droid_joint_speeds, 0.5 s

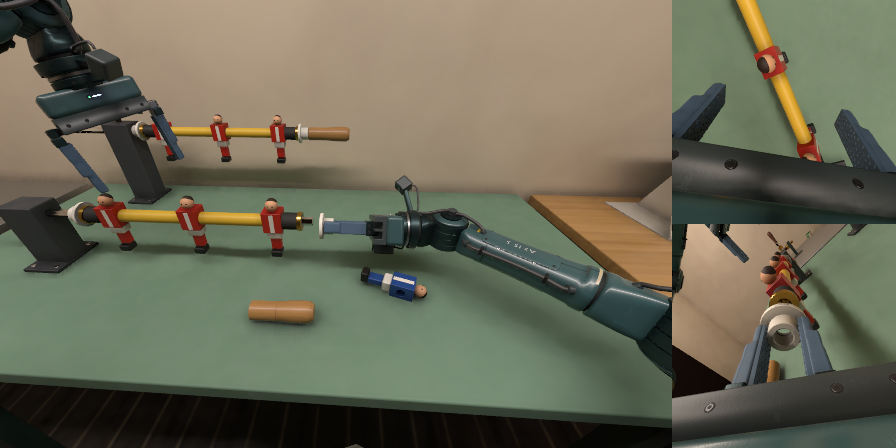R joints 70 34 -76 85 -18 41 -59, 511 40 109, -1 100 0, 87 1 -50, 28. L joints 137 49 -125 71 -53 96 -109, 500 350 219, 5 -21 -98, -80 58 -17, 110. Torso joints 245. Base. Head 4 33. Camera 118 6 372, 83 5 -55, 7 -100 0

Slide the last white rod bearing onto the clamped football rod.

[0.03, -0.12, -0.01, -0.07, -0.02, -0.05, 0.03, 0.85, 0.00, 0.00, 0.00, 0.00, 0.00, 0.00, 0.00, 0.00, 0.000, 0.000, 0.000, 0.000, 0.00, 0.00]
